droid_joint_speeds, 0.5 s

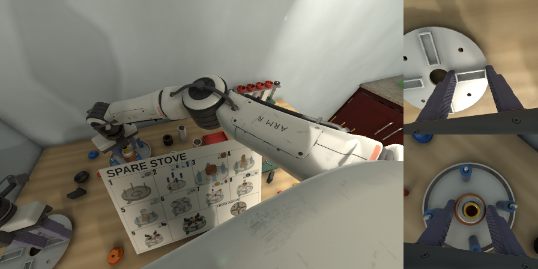R joints 88 -17 -114 44 -87 58 -140, 583 131 877, 29 12 -95, 40 -92 0, 55. L joints 97 70 -120 111 89 -74 33, 350 361 855, -16 1 -99, -11 -99 1, 53. Torso joints 401. Base. Head -24 49. Camera 141 -32 1368, 60 -27 -75, -41 -91 0

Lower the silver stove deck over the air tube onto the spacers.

[0.19, 0.10, 0.07, 0.19, 0.05, 0.11, 0.08, 0.57, 0.24, 0.06, 0.02, 0.09, 0.13, -0.21, 0.00, 0.66, 0.000, 0.000, 0.000, 0.000, 0.00, 0.00]
